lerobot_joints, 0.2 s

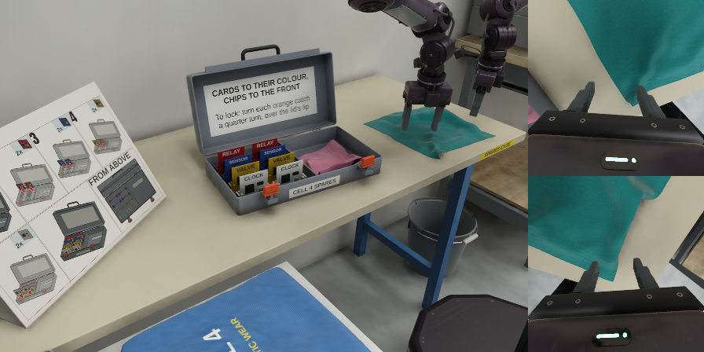R joints 68 34 -104 110 -68 -29 131, 350 -98 71, 6 1 -100, 51 -86 2, 56. L joints 73 39 -110 112 -64 -27 129, 349 130 71, 6 -1 -100, -51 -86 -2, 69. Torso joints 883. Base. Camera -432 1086 638, 73 -43 -53, -51 -86 0
{"right_j1.pos": 68.0, "right_j2.pos": 34.1, "right_j3.pos": -104.1, "right_j4.pos": 109.7, "right_j5.pos": -68.4, "right_j6.pos": -29.3, "right_j7.pos": 131.3, "right_grip.pos": 51, "left_j1.pos": 72.9, "left_j2.pos": 39.0, "left_j3.pos": -110.1, "left_j4.pos": 112.4, "left_j5.pos": -63.6, "left_j6.pos": -26.9, "left_j7.pos": 129.2, "left_grip.pos": 63, "t1.pos": 883.0, "forward.pos": 0.0, "left.pos": 0.0, "turn_left.pos": 0.0}

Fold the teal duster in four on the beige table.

{"right_j1.pos": 68.9, "right_j2.pos": 33.3, "right_j3.pos": -104.7, "right_j4.pos": 107.4, "right_j5.pos": -67.3, "right_j6.pos": -27.0, "right_j7.pos": 121.7, "right_grip.pos": 54, "left_j1.pos": 73.7, "left_j2.pos": 38.3, "left_j3.pos": -110.7, "left_j4.pos": 110.3, "left_j5.pos": -62.6, "left_j6.pos": -24.8, "left_j7.pos": 119.4, "left_grip.pos": 63, "t1.pos": 883.0, "forward.pos": 0.0, "left.pos": 0.2, "turn_left.pos": 0.0}
